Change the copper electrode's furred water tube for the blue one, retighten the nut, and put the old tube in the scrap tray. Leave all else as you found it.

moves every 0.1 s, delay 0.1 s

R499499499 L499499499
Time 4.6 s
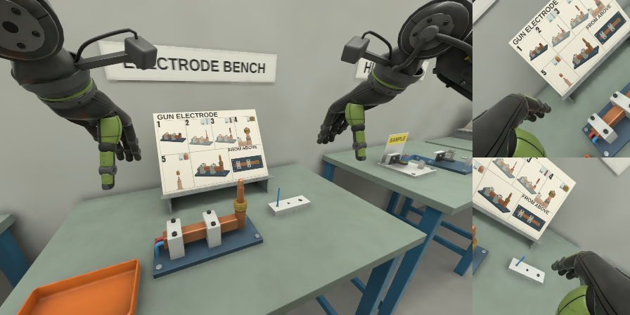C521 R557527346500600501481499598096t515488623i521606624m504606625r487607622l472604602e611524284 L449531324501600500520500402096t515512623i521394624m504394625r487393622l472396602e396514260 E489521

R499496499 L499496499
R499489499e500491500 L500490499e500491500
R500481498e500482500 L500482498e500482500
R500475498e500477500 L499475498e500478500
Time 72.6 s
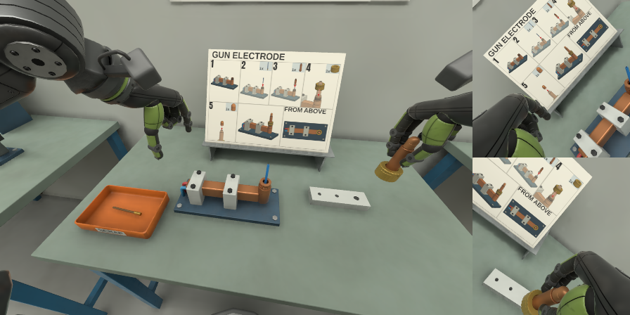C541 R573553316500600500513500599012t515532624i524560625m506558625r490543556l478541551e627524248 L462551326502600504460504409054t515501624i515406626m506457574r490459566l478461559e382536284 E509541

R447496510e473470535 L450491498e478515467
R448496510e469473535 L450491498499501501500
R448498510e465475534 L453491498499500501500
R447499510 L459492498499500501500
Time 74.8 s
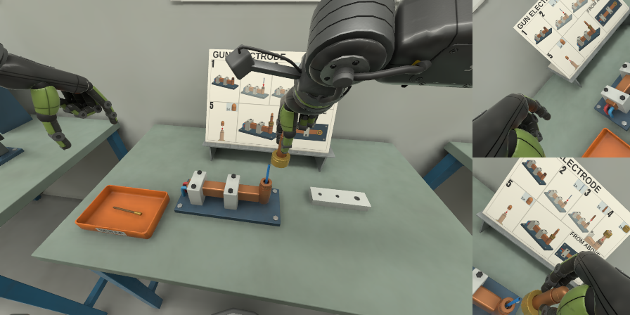C541 R525554325500600500513500599012t515532624i524560625m506558625r490543556l478541551e596506277 L429546324500600500458500409054t515501624i515406626m506457574r490459566l478461559e373545266 E509541

R498498500501500499500
R495499500
R492500500501500499500e489494503
R490501501501500499500
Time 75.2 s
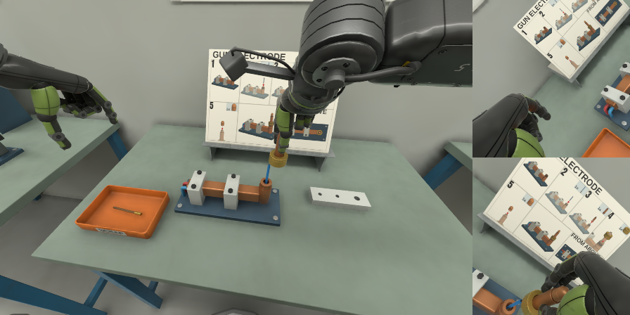C541 R523554326501600501513499599012t515532624i524560625m506558625r490543556l478541551e594505278 L429546324500600500458500409054t515501624i515406626m506457574r490459566l478461559e373545266 E509541

R490501501501500499500
R494503500
R498504500
R500506499
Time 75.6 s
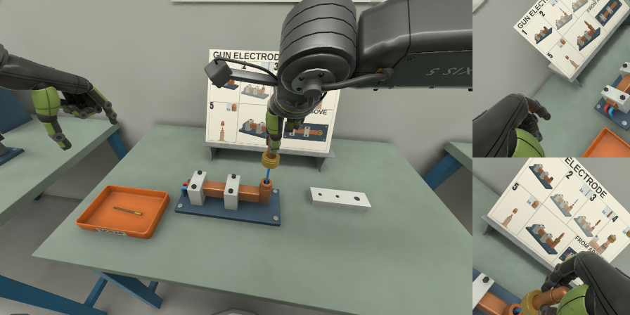C541 R520556327502600502513498599012t515532624i524560625m506558625r490543556l478541551e591504279 L429546324500600500458500409054t515501624i515406626m506457574r490459566l478461559e373545266 E509541

R501506499
R501506499
R501506499
R501508498
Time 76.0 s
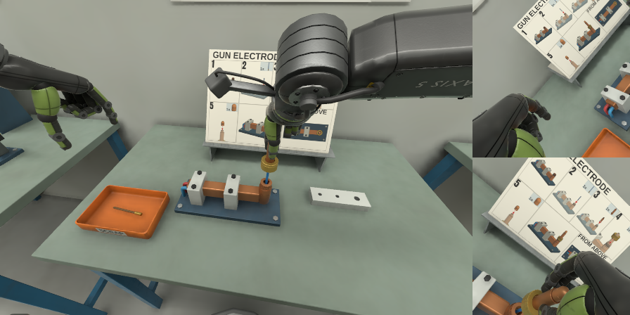C541 R520560327502600502513498599012t515532624i524560625m506558625r490543556l478541551e590506281 L429546324500600500458500409054t515501624i515406626m506457574r490459566l478461559e373545266 E509541

R501511498
R501513499
R501513499
R501512499
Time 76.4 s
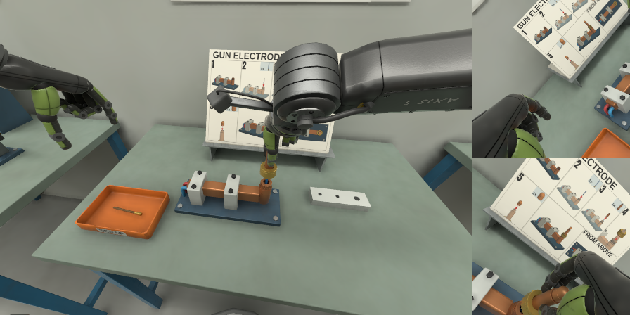C541 R520567326502600502513498599012t515532624i524560625m506558625r490543556l478541551e591508282 L429546324500600500458500409054t515501624i515406626m506457574r490459566l478461559e373545266 E509541

R500511499
R500509499
R501506499
R501504499
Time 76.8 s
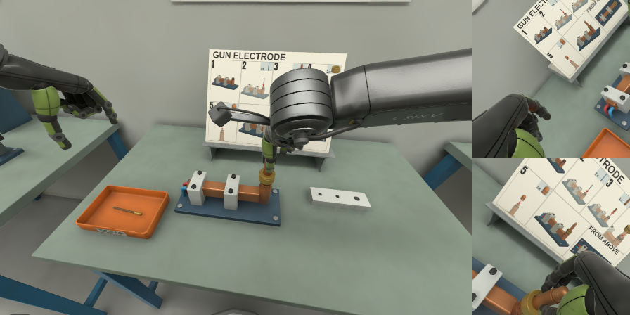C541 R520571327502600502513498599012t515532624i524560625m506558625r490543556l478541551e590510284 L429546324500600500458500409054t515501624i515406626m506457574r490459566l478461559e373545266 E509541

R501504498
R501504498
R501503499
R501503499
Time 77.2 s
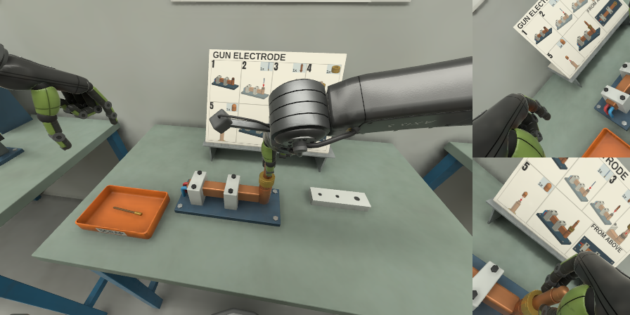C541 R520573327502600502513498599012t515532624i524560625m506558625r490543556l478541551e590511285 L429546324500600500458500409054t515501624i515406626m506457574r490459566l478461559e373545266 E509541

R501503499
R501503499e497498500
R501503499500500499500
hold
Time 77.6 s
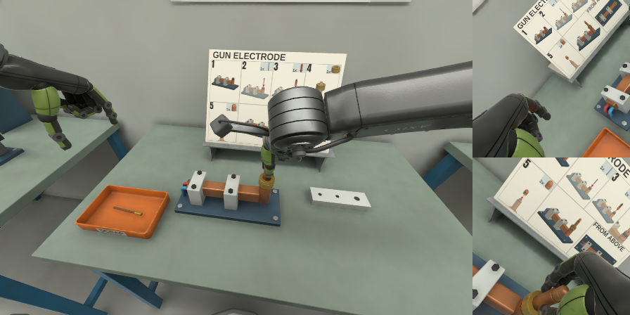C541 R520575327503600502513498599012t515532624i524560625m506558625r490543556l478541551e590510285 L429546324500600500458500409054t515501624i515406626m506457574r490459566l478461559e373545266 E509541

hold
R501500499t501511496i498492497
Rt500505499i499497499m500499499
R501499499t500499500i500501500m500501500
